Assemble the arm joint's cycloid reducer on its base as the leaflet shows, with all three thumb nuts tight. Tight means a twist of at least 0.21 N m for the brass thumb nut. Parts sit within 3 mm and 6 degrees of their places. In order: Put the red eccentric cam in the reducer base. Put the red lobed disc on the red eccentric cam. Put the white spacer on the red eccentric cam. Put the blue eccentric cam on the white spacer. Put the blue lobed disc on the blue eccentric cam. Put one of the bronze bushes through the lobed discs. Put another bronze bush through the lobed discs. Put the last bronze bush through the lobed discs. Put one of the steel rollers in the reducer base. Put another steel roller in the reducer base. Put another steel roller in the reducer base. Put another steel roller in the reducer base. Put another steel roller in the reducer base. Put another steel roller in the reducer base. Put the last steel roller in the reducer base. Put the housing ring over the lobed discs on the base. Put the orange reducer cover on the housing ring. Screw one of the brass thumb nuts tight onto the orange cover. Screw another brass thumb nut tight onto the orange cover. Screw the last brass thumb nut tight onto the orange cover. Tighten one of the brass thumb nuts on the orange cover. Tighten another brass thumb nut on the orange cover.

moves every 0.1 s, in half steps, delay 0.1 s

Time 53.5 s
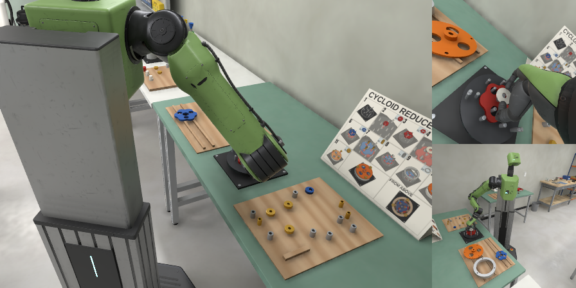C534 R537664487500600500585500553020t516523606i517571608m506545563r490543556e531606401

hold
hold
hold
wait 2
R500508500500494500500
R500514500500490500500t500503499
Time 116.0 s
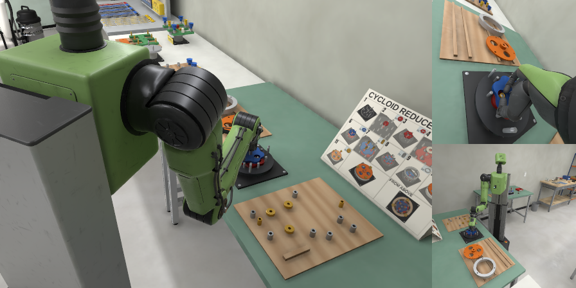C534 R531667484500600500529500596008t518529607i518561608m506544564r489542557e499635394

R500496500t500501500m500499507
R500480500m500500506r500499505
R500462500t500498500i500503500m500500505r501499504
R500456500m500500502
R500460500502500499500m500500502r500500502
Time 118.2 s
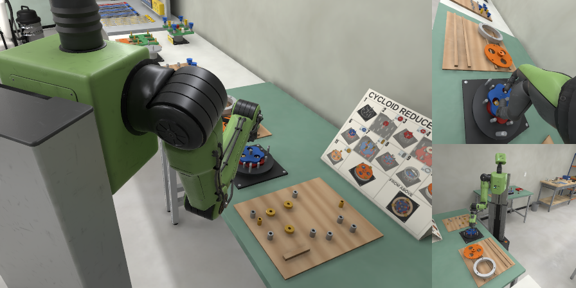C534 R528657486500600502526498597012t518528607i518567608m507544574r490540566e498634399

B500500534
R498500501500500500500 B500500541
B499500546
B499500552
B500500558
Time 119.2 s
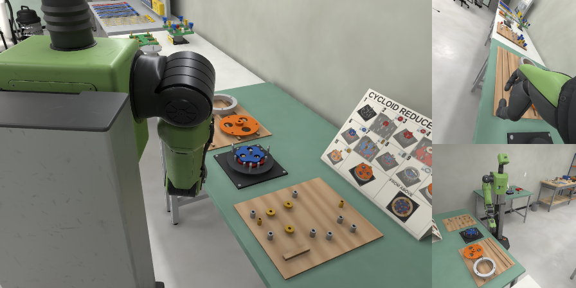C534 R474657509499600501486499599012t518528607i518567608m507544574r490540566e480634418

B499500579
B499500581
R498500499 B499500583
B499501583
R498500499500500500500 B499501583
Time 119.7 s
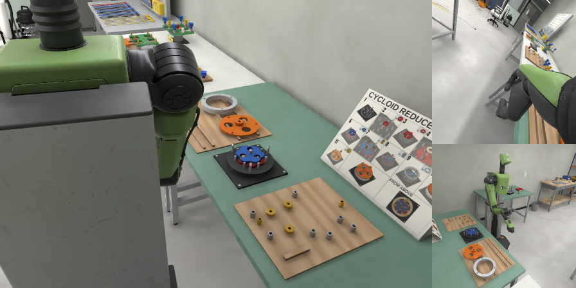C534 R429657510499600501456499590012t518528607i518567608m507544574r490540566e462634425

R500500500 B499501583
B499501582
B499501580
B499501577
B498501574
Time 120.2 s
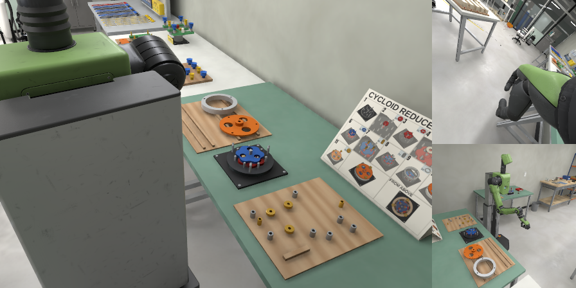C534 R385657498499600501431499572012t518528607i518567608m507544574r490540566e444634427

B498501570
B499501567
B500501562
B499501556
B499501551
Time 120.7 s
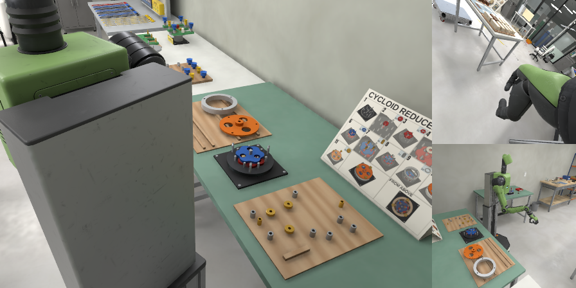C534 R353657478499600500414499552012t518528607i518567608m507544574r490540566e429634425

B499501547
R502500499 B499501540
B499501533
B499502527
B500502520
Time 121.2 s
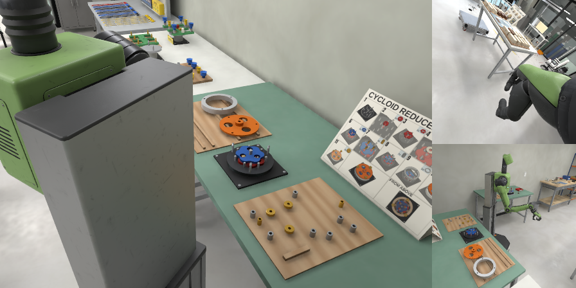C534 R337657462499600500407499538012t518528607i518567608m507544574r490540566e421634421

B500502514
R501500502 B500502506
B504502501
B516502500
B531501495
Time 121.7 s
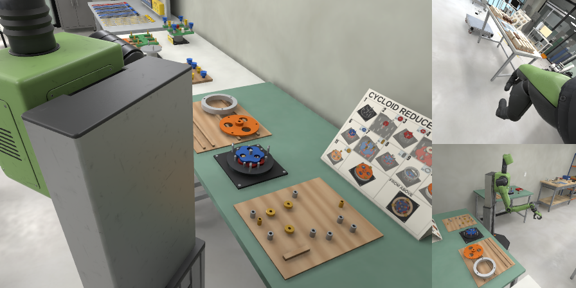C534 R332657457498600500406498533012t518528607i518567608m507544574r490540566e415634421

B544500485
R493506504 B553500484
B558499487
B559499487
B556498489
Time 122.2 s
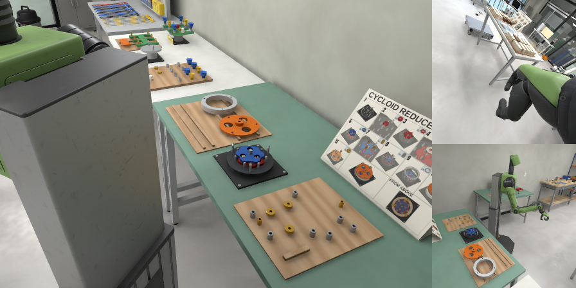C534 R308657469499600500406499533012t518528607i518567608m507544574r490540566e391634434

B549498490
B538498493
B524498495
B510498496
B501498496
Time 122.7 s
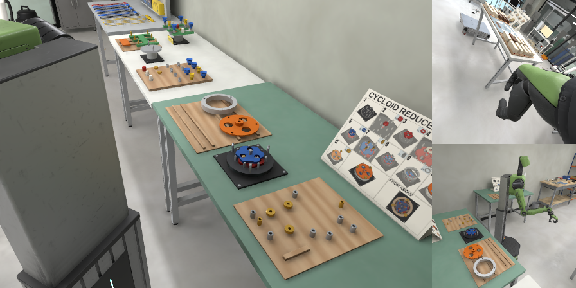C534 R291658481499600500406499535012t518528607i518567608m507544574r490540566e376634443

B499498493
B499498486
B500498478
B500498471
R502498501 B500498465
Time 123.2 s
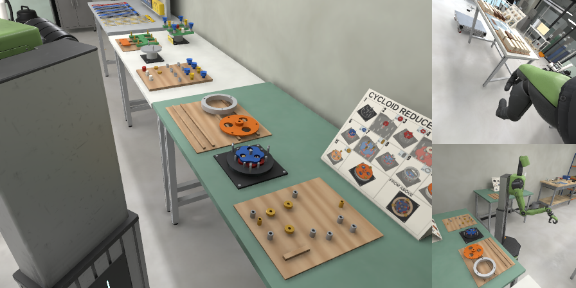C534 R297657487499600500409499540012t518528607i518567608m507544574r490540566e380634445

B500498459
R502500499500500500500 B500498452
B500498447
R501500502 B500498442
B500498437
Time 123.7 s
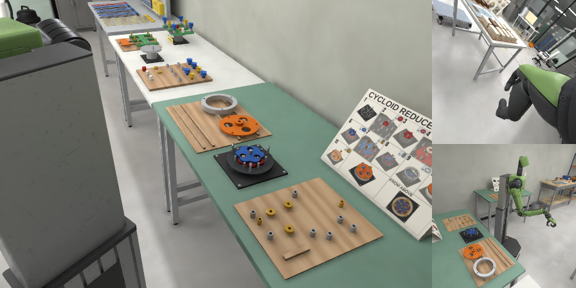C534 R316657505499600501417499556012t518528607i518567608m507544574r490540566e391634448

B500498433
B500498430
B500498426
B500498423
B499498421
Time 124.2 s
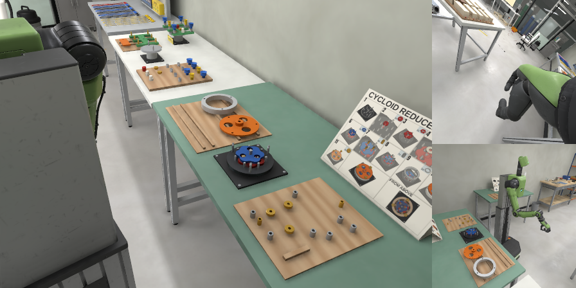C534 R351657524499600501435499576012t518528607i518567608m507544574r490540566e408634450

B499498420
R502500499 B499498417
R502500499500502500500 B499498417
B499498417
B499498417
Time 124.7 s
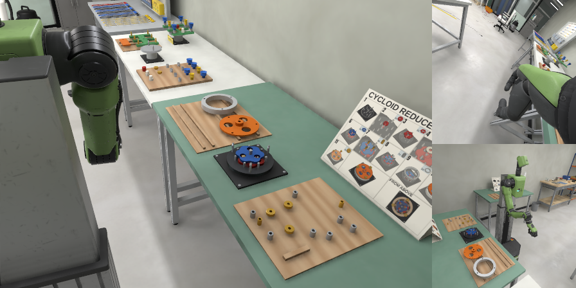C534 R395657534499600501463499593012t518528607i518567608m507544574r490540566e427635446

B499498418
B499498420
B499498422
B499498424
B499498428
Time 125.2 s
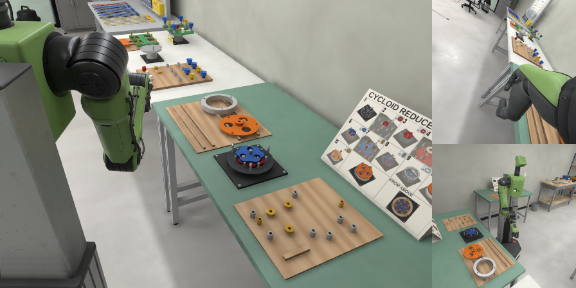C534 R440657530500600501493499600012t518528607i518567608m507544574r490540566e443635436

B499498431
B500498435
B500498439
R501500502 B499498446
B499498451
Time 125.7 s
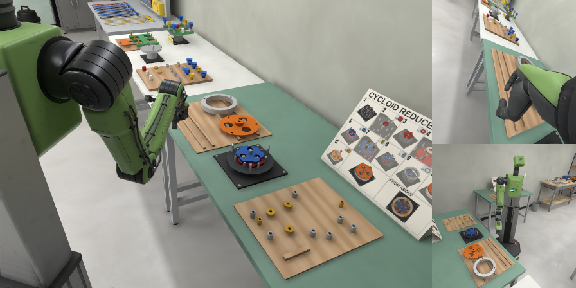C534 R474657516500600501518499598012t518528607i518567608m507544574r490540566e453635425

B499497455
R498500501 B500497461
B500497467
B499497475
R498500501500500500500 B499497482
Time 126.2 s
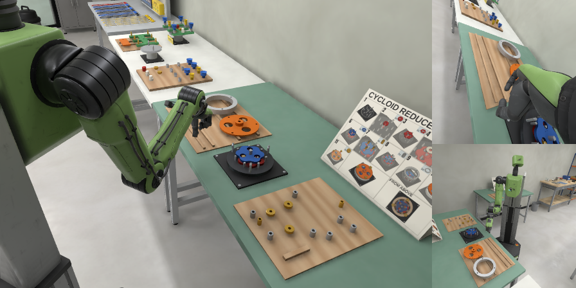C534 R492657504500600501533499594012t518528607i518567608m507544574r490540566e457634418

B499497486
hold
R501500502
hold
hold
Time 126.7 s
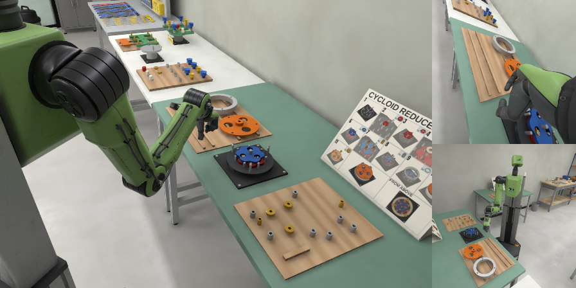C534 R496657502500600501536499593012t518528607i518567608m507544574r490540566e458634417

hold
R519496488498506499500 B500500500
R543492476495512497500
R569496460493522498500
R587500444491530499500
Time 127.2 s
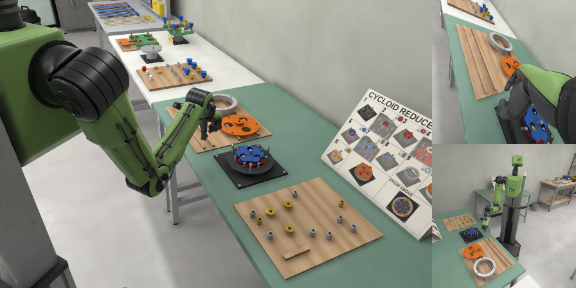C534 R502656498501600499542501591012t518528607i518567608m507544574r490540566e465634415

R597504435489534497500
R601506435487536498500
R603506435487538498500
R605508434487538498500
R605508434487540498500
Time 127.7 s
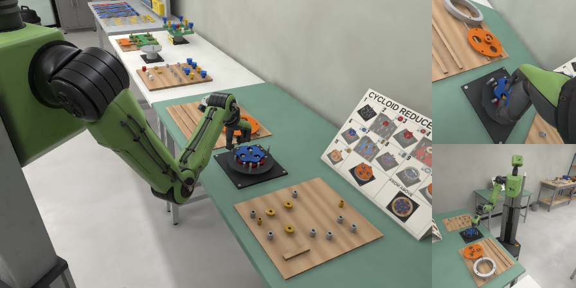C534 R529658480500599488570509571012t518528607i518567608m507544574r490540566e484631405

R605508434487542500500
R605510432489544499500
R605510432489544499500
R605510432492546500500
R604510430494546500500
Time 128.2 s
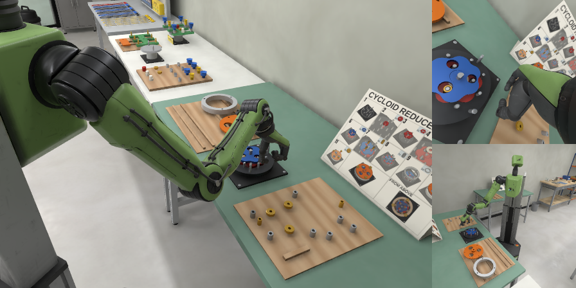C534 R557661462492597478592515535012t518528607i518567608m507544574r490540566e500622402

R602512431498546499500
R602512429501546498500
R602514429505542494500
R600514430509538489500
R592516432512532486500
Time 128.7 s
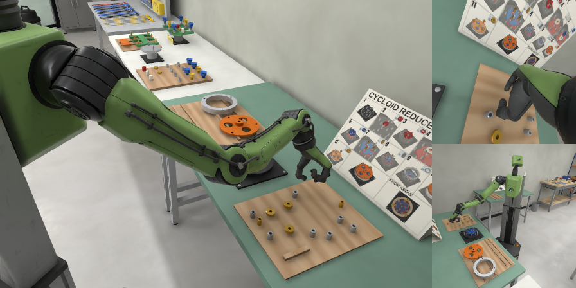C534 R585665443485598484599514493012t518528607i518567608m507544574r490540566e513609403

R582518439514526483500
R561516454514516483500
R537514472510506486500
R517510486
R503504497501500498500
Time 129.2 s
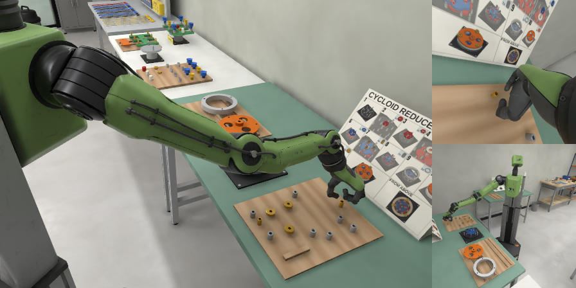C534 R603669431495600496597504477012t518528607i518567608m507544574r490540566e518604402

hold
hold
hold
R500500500
hold
hold
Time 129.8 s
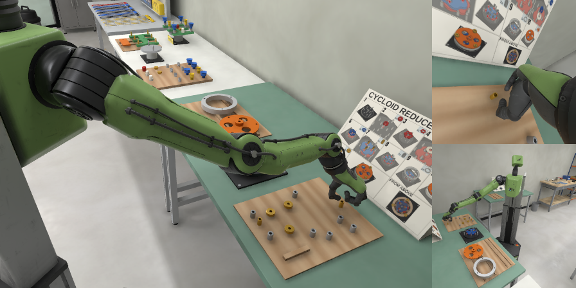C534 R603670431495600497597504477012t518528607i518567608m507544574r490540566e518604401

R502504508501494498500
R503508516501488498500
R503516516503488497500
R502522514505490494500
R500524508503492497500
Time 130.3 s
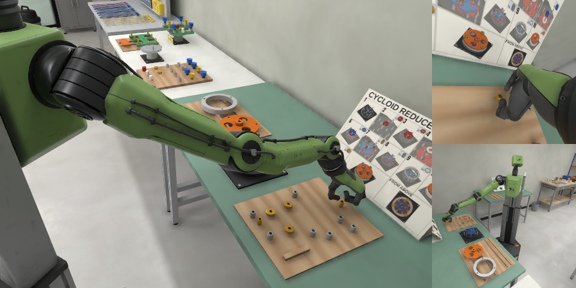C534 R604673434499600499599501485012t518528607i518567608m507544574r490540566e517604403

R501520502503496497500t500505500i500495500
R500510500
Ri501494500
R500500500i501494500
Ri501494500
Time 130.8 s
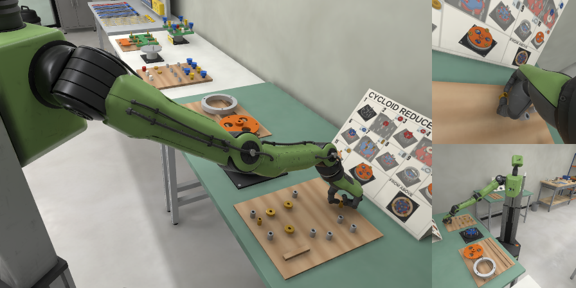C534 R604676434500600500599500487004t518533607i518560608m507544574r490540566e517604404

Rt500501500i501494500
Rt500499499i500499499
Rt500502497i500498497m500500498r500500498
Ri500498497m500500497r500500497
Rt501505498i501496498m500500497
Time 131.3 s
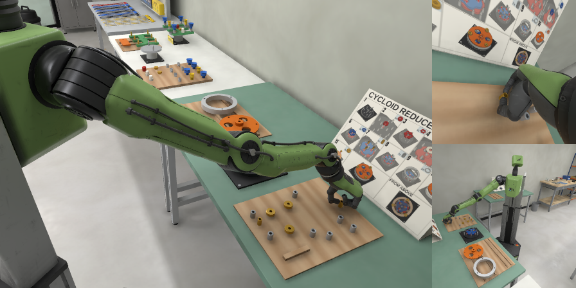C534 R604676434500600500599500487002t518533605i519557607m507544572r490540564e517604404

R500498500m500500497r500500497
R501484502499502502500t500503500m500500497r500500497
R499470502495504504500m500500497
R492462509494504506500m500500497r500500497
R480466517494502508500
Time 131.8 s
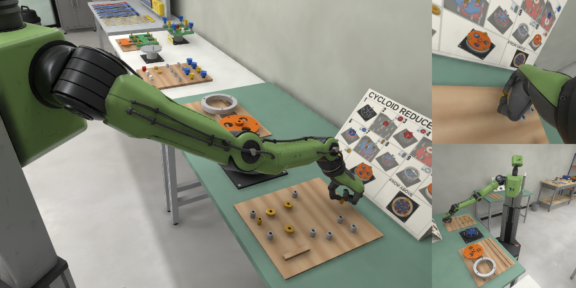C534 R603671435497600497599502485002t518534606i519557608m507544568r490540560e517604403

R457470538490494509500m500500497r500501498
R434478556488482510500
R418480567490474507500
R411484571495470504500m500501499r500501499
R411488571498466501500
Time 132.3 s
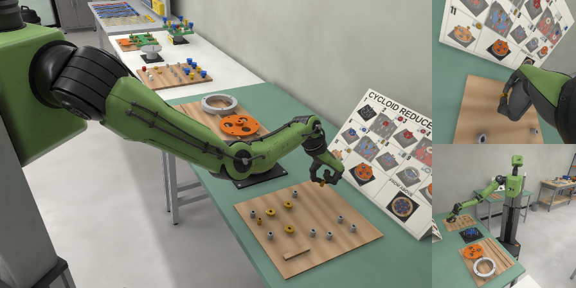C534 R585664449492599489600508502002t518534606i519557608m507544565r490542558e510613402

R411490571502464499500
R409492572506464498500
R409494572508462498500
R410496574510464497500
R411498571512466498500
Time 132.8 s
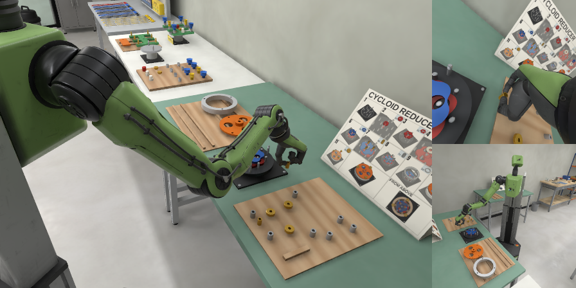C534 R561661468499600492593504536002t518534606i519557608m507545564r490542557e498623402

R416500568510468499500
R426504558509474501500
R443508547509482501500
R463512530506488500500
R481508514
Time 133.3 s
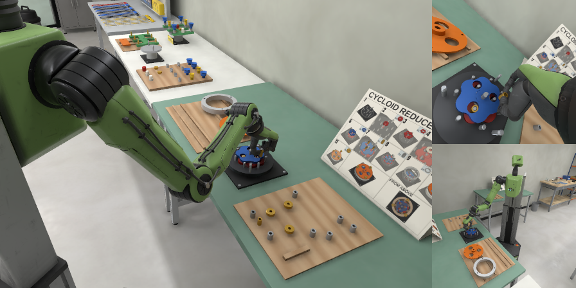C534 R544663482501600500583500556002t518534606i519557608m507545564r490542557e488629405

R493504504501498502500
hold
hold
hold
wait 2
R500506500
